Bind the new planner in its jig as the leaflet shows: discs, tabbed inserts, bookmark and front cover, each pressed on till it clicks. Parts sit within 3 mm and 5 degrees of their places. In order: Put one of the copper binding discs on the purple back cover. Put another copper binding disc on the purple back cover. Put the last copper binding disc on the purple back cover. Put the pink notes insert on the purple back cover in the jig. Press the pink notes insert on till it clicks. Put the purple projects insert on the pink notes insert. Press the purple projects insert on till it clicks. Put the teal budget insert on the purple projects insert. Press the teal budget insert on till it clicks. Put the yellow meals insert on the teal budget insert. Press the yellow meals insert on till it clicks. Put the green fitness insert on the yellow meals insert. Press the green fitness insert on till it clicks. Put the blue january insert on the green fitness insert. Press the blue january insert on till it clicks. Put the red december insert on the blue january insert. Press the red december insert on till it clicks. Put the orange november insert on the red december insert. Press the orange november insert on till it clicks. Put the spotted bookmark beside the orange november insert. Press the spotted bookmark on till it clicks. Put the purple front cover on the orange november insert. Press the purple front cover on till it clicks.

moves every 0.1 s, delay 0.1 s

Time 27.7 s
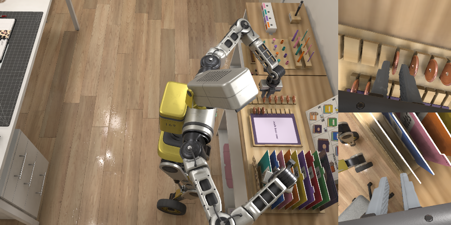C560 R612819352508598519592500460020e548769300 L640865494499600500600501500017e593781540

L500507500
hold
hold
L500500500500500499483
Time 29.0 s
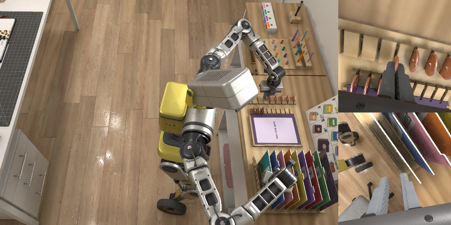C560 R611818352508598519592500460020e548769300 L640862490501600500600499500003e595780539

L504511461e529502474
L502518476e519503481
L501521491
L500521499
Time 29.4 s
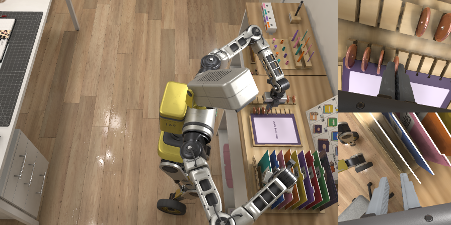C560 R612819352508598519592500460020e548769300 L642865474500600501600500500003e606781529

L500519500
L499513500
L499513500500500501500
hold
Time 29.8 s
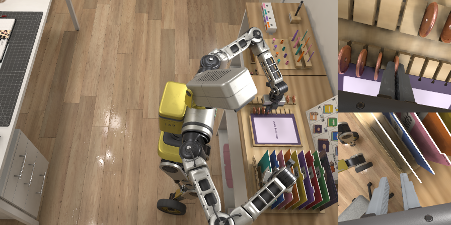C560 R611818352509598519592500461020e548769300 L642869474501600500600499500003e607783528

hold
L499506500
L499500500500500501514
L499499500
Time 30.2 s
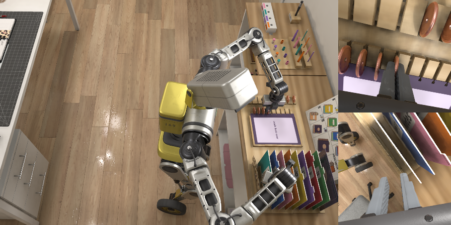C560 R612819352508598519592500460020e548769300 L642870474500600500600500500003e607783528

hold
hold
L500497501
L500485503
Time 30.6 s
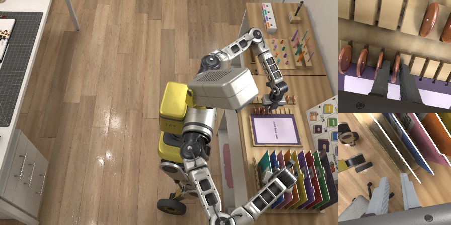C560 R612819352508598519592500460020e548769300 L642869474500600500600500500017e607783528

L501473508
L507475521
L512484535
L514493542
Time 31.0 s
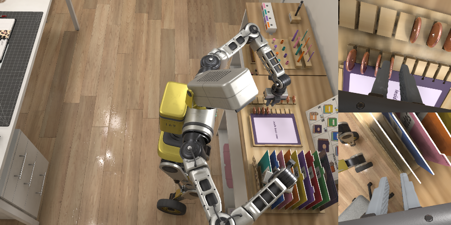C560 R612819352508598519592500460020e548769300 L644860481500600500600500500017e603780532

L513499540
L508501525e491497506
L503501508
L501500500
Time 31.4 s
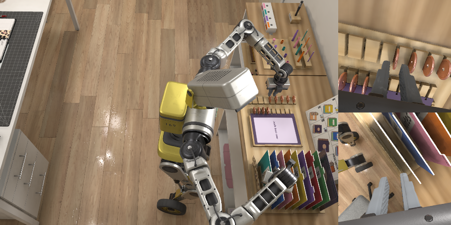C560 R612819352508598519592500460020e548769300 L648859494500600500600500500017e597779538

hold
L500503500
L500515500
L501526499
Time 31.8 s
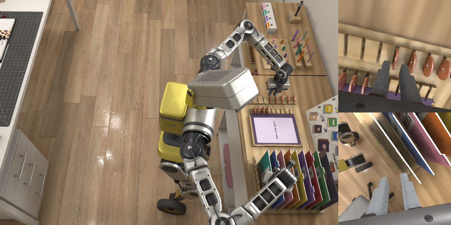C560 R612819352508598519592500460020e548769300 L648860494500600500600500500017e597779538

L500524499
L500515500
L500507500
L500502500
